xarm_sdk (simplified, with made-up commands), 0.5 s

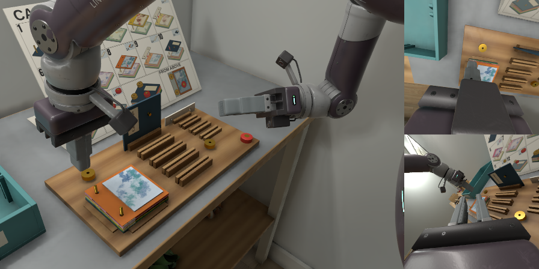R 446 -19 148, 72 69 -2, 55 -59 -59, 22. L 600 196 99, 15 -2 -99, -20 -98 -1, 0. Base. Camera 252 455 450, 37 -72 -59, -87 -50 7
right.set_servo_cartesian([445.8, -19.0, 147.6, -91.9, -53.9, -45.0])
right.set_gripper_position(203)
left.set_servo_cartesian([600.1, 196.2, 98.9, -179.6, -8.4, -11.4])
left.set_gripper_position(0)
base.move(0.0, 0.0, 0.0)

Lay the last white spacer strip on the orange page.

right.set_servo_cartesian([511.4, -132.3, 115.3, -125.1, -72.8, 7.8])
left.set_servo_cartesian([600.6, 195.9, 99.1, -179.6, -8.4, -11.4])
base.move(-0.2, -0.1, 0.0)
